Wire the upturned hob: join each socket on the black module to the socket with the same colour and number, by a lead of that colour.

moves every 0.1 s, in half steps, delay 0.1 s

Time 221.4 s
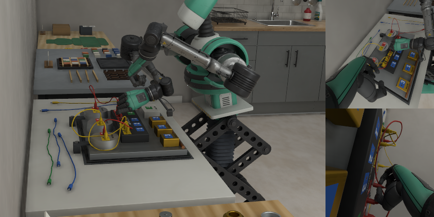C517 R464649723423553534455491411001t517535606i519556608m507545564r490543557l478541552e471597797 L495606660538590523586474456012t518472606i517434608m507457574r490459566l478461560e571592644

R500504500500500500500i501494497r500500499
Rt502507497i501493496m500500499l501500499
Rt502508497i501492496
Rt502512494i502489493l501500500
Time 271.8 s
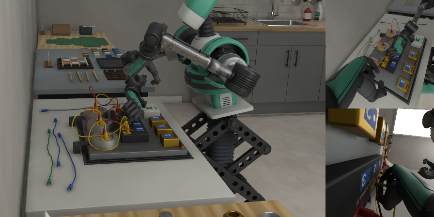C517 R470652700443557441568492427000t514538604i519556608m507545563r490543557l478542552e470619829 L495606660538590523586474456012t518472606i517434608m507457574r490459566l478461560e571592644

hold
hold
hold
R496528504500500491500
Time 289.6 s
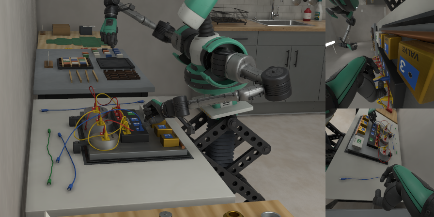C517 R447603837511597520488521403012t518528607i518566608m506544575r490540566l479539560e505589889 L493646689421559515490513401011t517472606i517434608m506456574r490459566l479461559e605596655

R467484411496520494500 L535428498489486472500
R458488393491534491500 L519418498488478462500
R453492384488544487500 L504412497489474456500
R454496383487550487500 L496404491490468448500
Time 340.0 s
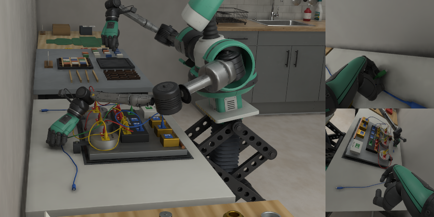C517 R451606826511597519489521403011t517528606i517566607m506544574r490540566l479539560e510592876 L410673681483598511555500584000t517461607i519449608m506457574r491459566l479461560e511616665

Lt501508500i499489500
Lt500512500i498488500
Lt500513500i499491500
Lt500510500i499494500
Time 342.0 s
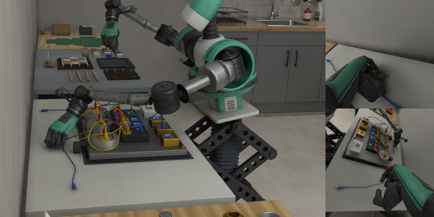C517 R451606826511597519489521403011t517528606i517566607m506544574r490540566l479539560e510592876 L409672680479597510542500591008t518470606i518436608m506457574r490460566l479461560e509616668

hold
hold
hold
Lt500495500i501505500
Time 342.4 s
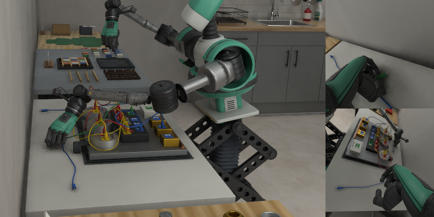C517 R451606826511597519489521403011t517528606i517566607m506544574r490540566l479539560e510592876 L408672680478597509538500592008t518470606i518436608m506457574r490460566l479461560e508616669

hold
Li501505500
Li500505500
Lt500500499i500503499m500500499r500500499l500500499
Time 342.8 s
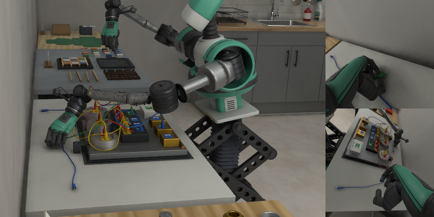C517 R451606826511597519489521403011t517528606i517566607m506544574r490540566l479539560e510592876 L408672680478597509539500592002t518466607i519441609m506457574r490459566l479461560e508616669

Lt501496497i501506496m500500497r500500497l500500497
Lt501492495i502509494l501500497
Lm500500497r500500497
Li501508497m500500497r500500497l501499497
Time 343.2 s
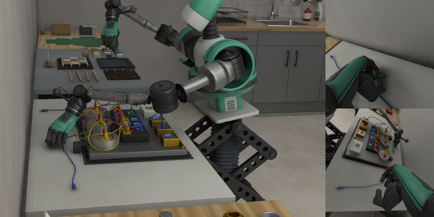C517 R451606826511597519489521403011t517528606i517566607m506544574r490540566l479539560e510592876 L408672680478597509539500592000t518465605i519443607m506456572r490459563l479461557e508616669

Lm500500497
Lm500500497r500500497
Lt500492497m500500497r499500497l500500498
hold
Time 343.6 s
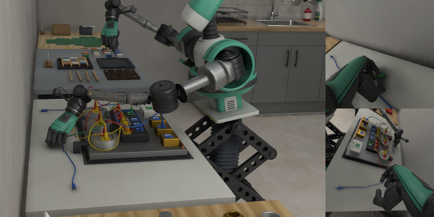C517 R451606826511597519489521403011t517528606i517566607m506544574r490540566l479539560e510592876 L408672680478597509539500592000t518465605i519444607m506456568r490459560l479460554e508616669

Lm500500497r500499497l500500498
hold
Lr500500499
Lt501497499i500502499m500500502r500500502l500500502
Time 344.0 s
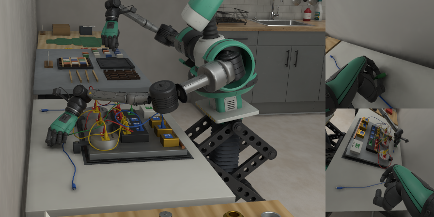C517 R451606826511597519489521403011t517528606i517566607m506544574r490540566l479539560e510592876 L408672680478597509539500592000t517465605i519444607m506456566r490459558l479460552e508616669

Lt500501500i499496500m500502505r500501504l500501505
Lt500503501i499494500m500502505
Lt500503501m500502505r500500503
Lt500503501i499497500m500500503r500500502l500500502
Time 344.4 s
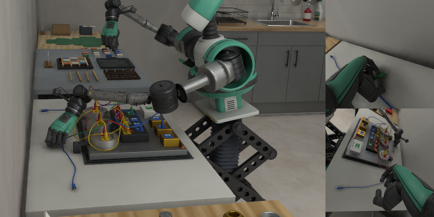C517 R451606826511597519489521403011t517528606i517566607m506544574r490540566l479539560e510592876 L408672680478597509539500592005t517468606i518438608m506458571r490460562l479461557e508616669

L500498500t500501500i500499500r500500502
L498494499m500499501r500500502l500500502
L498492499t500495500i500505500m500499502r500500503
hold
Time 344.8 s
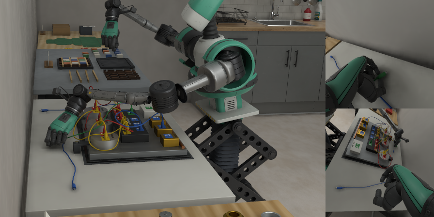C517 R451606826511597519489521403011t517528606i517566607m506544574r490540566l479539560e510592876 L408671680478597509539500592006t517468606i518438608m506457573r490460565l478461559e508615670

Lm500499501
Lt500502500i500501500
L500500500t501499498i501504498m500499499r500500499l501500499
Lt501495496i501507496m500500497r500500497l501500497
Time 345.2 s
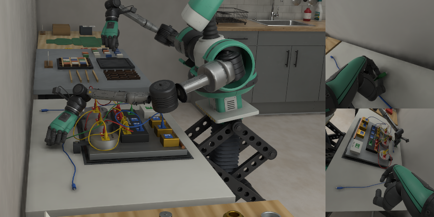C517 R451606826511597519489521403011t517528606i517566607m506544574r490540566l479539560e510592876 L408671680478597509539500592003t517466607i518441608m506457574r490460566l478461559e508615670

Lt501492495i502508495
Lt501492496i502508496m500500497r500500497
Lm500500497r500500497l501499497
Lm500500497
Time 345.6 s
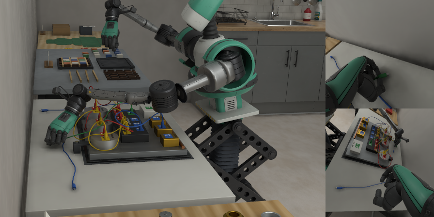C517 R451606826511597519489521403011t517528606i517566607m506544574r490540566l479539560e510592876 L408671680478597509539500592000t518464605i520443607m507456570r491460562l479461556e508615670

Lm500500497r500500497
Lt501496499i500506498m500500497r499500497l500500498
Lt500498500i499504499m500500497l500500498
L500492500m500500497r500499498
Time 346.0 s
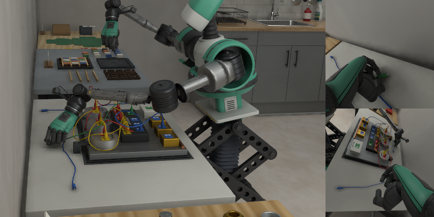C517 R451606826511597519489521403011t517528606i517566607m506544574r490540566l479539560e510592876 L408671680478597509539500592000t517465605i519443608m507456566r490460559l479460553e508615670

L500482500t500496499m500499498l500499499
L503462499498502499500
L503442499497508496500r499499499
L503424499496512494500e497462485
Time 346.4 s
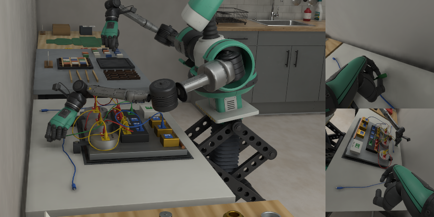C517 R451606826511597519489521403011t517528606i517566607m506544574r490540566l479539560e510592876 L408664680479597509541501591001t517465606i518442608m507456564r490459558l479459552e508613668

L505414498496516491500
L509410496495520488500
L513410496493522487500
L522424493494520490500
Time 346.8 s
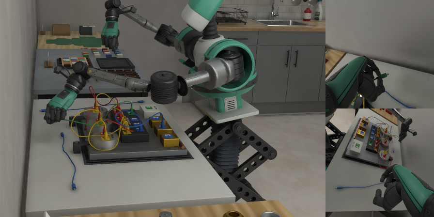C517 R451606826511597519489521403011t517528606i517566607m506544574r490540566l479539560e510592876 L410645679488599507553501585001t517465606i518442608m507455564r490458557l479459552e508604664

L532446489496514491500
L531474487496508494500t501496498i501505497r500499500
L520498492t501495498m500500499r500499499l500499500
L511510496i501506497l500499499
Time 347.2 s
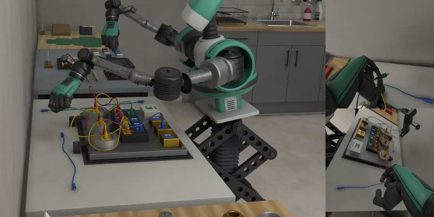C517 R451606826511597519489521403011t517528606i517566607m506544574r490540566l479539560e510592876 L416638677492600505559500581001t517465606i518443608m507455564r490458557l479459552e511602659

L503508499
L500502500
Lm500499499r500499499
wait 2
L502484501
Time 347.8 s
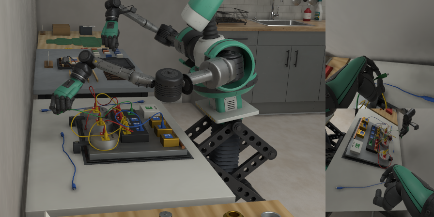C517 R451606826511597519489521403011t517528606i517566607m506544574r490540566l479539560e510592876 L416640677493600505559500581001t517465606i518443608m507455563r490457556l478458551e512602659

L505464503500502500500e500478496
L512436511498512499500
L523420521496526496500
L536418532489546490500
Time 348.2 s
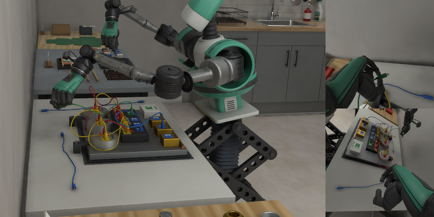C517 R451606826511597519489521403011t517528606i517566607m506544574r490540566l479539560e509592876 L418630679493600505564501577001t517465606i518443608m507455563r490457556l478458551e513597657

L547426540484566487500
L554442548481576488500t501494497
L559452552480578490500t501493497i501506497e529480470
L563462557479580494500i501507496e531482471
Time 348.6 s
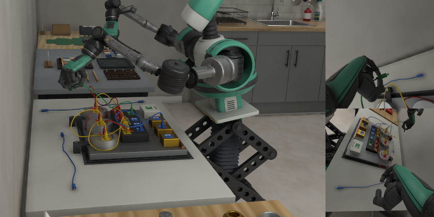C517 R451606826511597519489521403011t517528606i517566607m506544574r490540566l479539560e509592876 L428616687501600494592501539001t517465606i518443608m507455563r490457556l478458551e518592651

L566470560479580496500t502492496i502508495e530488472
L567476563479580501500i502509495
L568482564479578503500t502491496
L568488564479578505500
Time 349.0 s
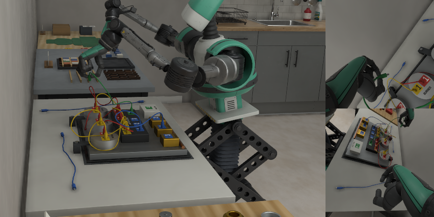C517 R451606826511597519489521403011t517528606i517566607m506544574r490540566l479539560e510592876 L442609700494597479598502481001t517464606i519443608m507455563r490457556l478458551e524591646

L570492565482580509500
L570496565483580512500
L570500565485578512500e524508483
L569506567488578514500e527510482
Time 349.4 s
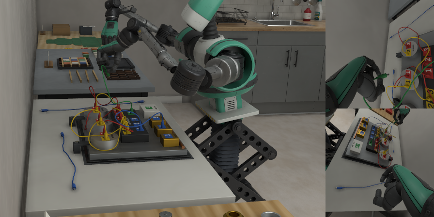C517 R451606826511597519489521403011t517528606i517566607m506544574r490540566l479539560e510592876 L456607713472592474571502430000t517464606i519443608m507455563r490457556l478458551e529592642

L569508567491580518500
L569512567493580519500
L568516566497578519500
L565520567502578519500
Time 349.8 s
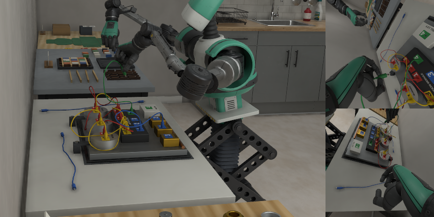C517 R451606826511597519489521403011t517528606i517566607m506544574r490540566l479539560e510591876 L469609728449586491521501402000t517464606i519443608m507455563r490457556l478458551e533597640

L563526566503580520500
L560532564505580521500
L558538563508580520500e495548511
L552546562512578517500e486556520
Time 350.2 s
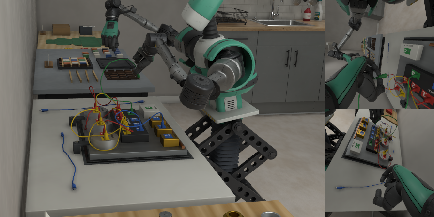C517 R451606826511597519489521403011t517528606i517566607m506544574r490540566l479539560e510592876 L482614743441576525463502407000t517464606i519443608m507455563r490457556l478458551e534606640

L545554561513578513500e477566531
L536566557516578513500e474574543
L529572553517572511500
L519576543512552508500
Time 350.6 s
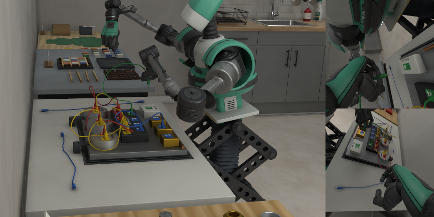C517 R451606826511597519489521403011t517528606i517566607m506544574r490540566l479539560e510592876 L492626757458566562419504442000t517464606i519443608m507455563r490457556l478458551e529620649

L508570533506532505500t501493497i501507496
L503554521504516502500t501494497
L500536513t501495498i501506497
L499518506t501497499i500504498
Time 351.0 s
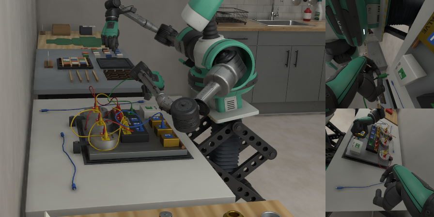C517 R451606826511597519489521403011t517528606i517566607m506544574r490540566l479539560e510592876 L494639764471561574408504461001t517464606i519443608m507455563r490457556l478458551e527628654

Lm500501501
Lr500501501l500500501
hold
hold
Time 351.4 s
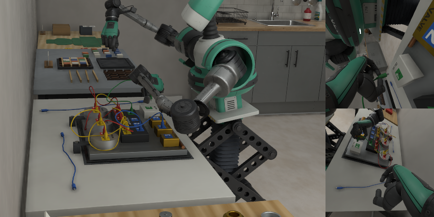C517 R451606826511597519489521403011t517528606i517566607m506544574r490540566l479539560e510592876 L494641765471562573408504461001t518465606i518443608m507455563r490458557l478458552e527628654

hold
L501500498
hold
L501498498
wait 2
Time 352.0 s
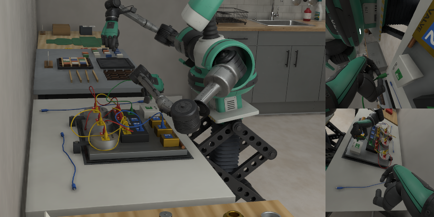C517 R451606826511597519489521403011t517528606i517566607m506544574r490540566l479539560e510592876 L494641764471562573408504461001t518465606i518443608m507455564r490458557l478458552e528628654

L500500500
L497510501504500502500
L494526499511500505500
L492534498513500505500e525520495
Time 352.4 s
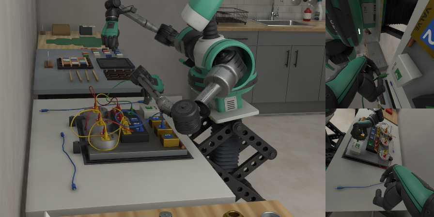C517 R451606826511597519489521403011t517528606i517566607m506544574r490540566l479539560e510592876 L494643764470559575408503461001t518465606i518443608m507455564r490458557l478458552e529630654

L494528499512498504500e520514497
L496522500507498504500
L498518499
L500512500
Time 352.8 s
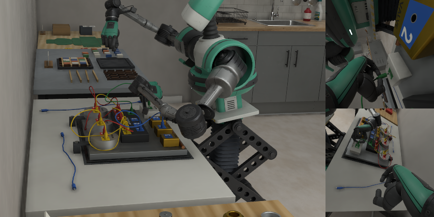C517 R451606826511597519489521403011t517528606i517566607m506544574r490540566l479539560e510592876 L492648764468553578408504460001t518465606i518443608m507455564r490458557l478458552e533633654

L500508500
L500506500
Lt500495498i501505498
Lt500494497i501506497r500499499
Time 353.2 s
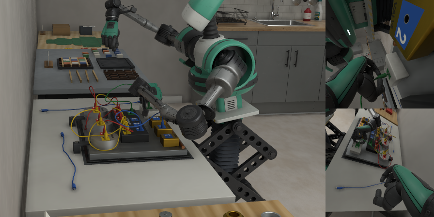C517 R451606826511597519489521403011t517528606i517566607m506544574r490540566l479539560e510592876 L493649764468553578408504460001t517465606i518443608m507455564r490458557l478458552e533633654

Lt501493497l501500499
Lt501492496i501508496m500499499
L501506498499500497500t502486493i503514492m500500501r500500501l501500500
L503512495499502493500t504477485i505522484
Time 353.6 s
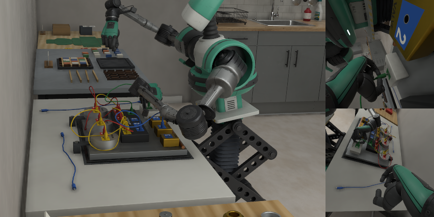C517 R451606826511597519489521403011t517528606i517566607m506544574r490540566l479539560e510592876 L493649764468554578408504460000t517464605i518443608m507455563r490457556l479458551e533633654

L502518492498502490500t505474482i506525480m500500501
L501522494497500487500m500500499r500500499
L500522496497500487500
L499524497496500489500m500500499l500500499
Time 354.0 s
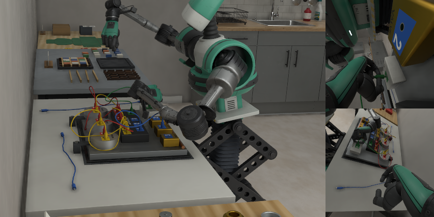C517 R451606826511597519489521403011t517528606i517566607m506544574r490540566l479539560e510591876 L494651763473556578409511461000t515463605i518442608m507455563r490457557l479458552e533634654

L497524501497500492500
hold
L498518504i506526479
hold
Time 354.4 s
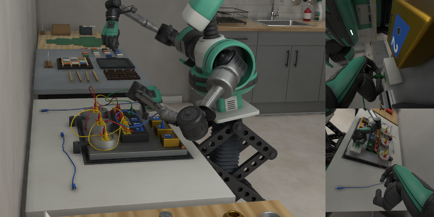C517 R451606826511597520489521403011t517528606i517566607m506544574r490540566l479539560e510592876 L494652762475557578409514461000t514463605i518442609m507454561r490457556l478458551e533634654

hold
hold
hold
L497520505496500489500
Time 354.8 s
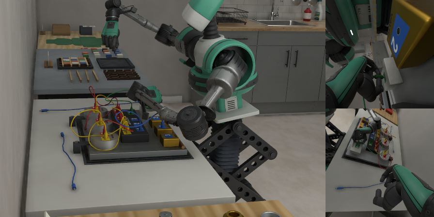C517 R451606826511597520489521403011t517528606i517566607m506544574r490540566l479539560e510592876 L494652762475557578409514461000t514463605i518442609m507454561r490457556l478458551e533634654

L495524506496500482500
L495524506497502485500
hold
hold
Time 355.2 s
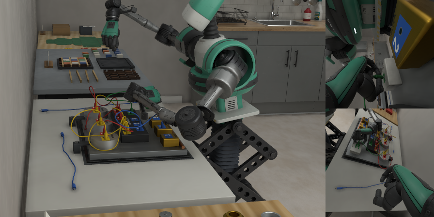C517 R451606826511597520489521403011t517528606i517566607m506544574r490540566l479539560e510592876 L494653762481560578410521461000t514463605i518442609m507454560r490457556l478458551e532635656

hold
hold
L498526508496500494500
L498528508497500487500
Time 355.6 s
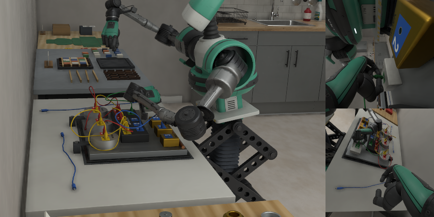C517 R451606826511597520489521403011t517528606i517566607m506544574r490540566l479539560e510592876 L494654763482561577411522461000t513463606i518442609m507454560r490457556l478458551e532635656

L497524505496500489500t508474481i506527478
Lt509473480i507528477
Lt507479485i505522484
L498510504500500500500
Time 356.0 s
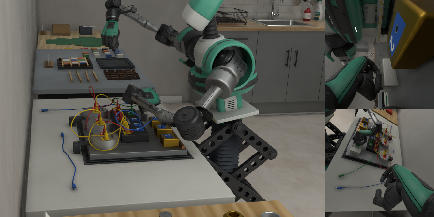C517 R451606826511597520489521403011t517528606i517566607m506544574r490540566l479539560e510592876 L494655763485562577412526461000t515457603i519448605m507455563r490457556l478458551e531635657

hold
Lt507478484
L499500502i505522483
hold
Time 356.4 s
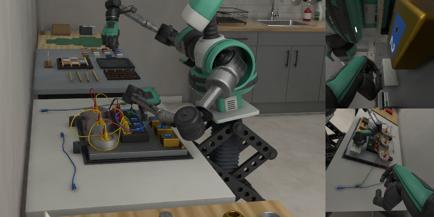C517 R451606826511597520489521403011t517528606i517566607m506544574r490540566l479539560e510592876 L494655763485563576412526461000t515457604i519449606m507455563r490457556l478458551e531635657

Lt507477482i506522481
Lt507477481
Li506522480
Li506521480
R504488497 L500488500t506482485i505516485m500500501r500500501l500500501
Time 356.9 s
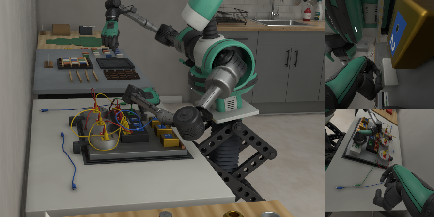C517 R451606826511597519489521403011t517528606i517566607m506544574r490540566l479539560e510592876 L494655763485562577412526461000t515458605i519449607m507455563r490457556l478458551e531635657

R509476496 L501470498t504496495i502502495m500500502r500500503l501501503
R517504488496494494500 L502438492496492500500t502512502i499486501m500501506r500502508l501502507
R524558483494484486500 L503408486489484499500t502518502i499482502m500501510r500502505l500502505e490454470
R522600484491474478500 L502392474479470496500t501517503r500501503l500501503e493432456
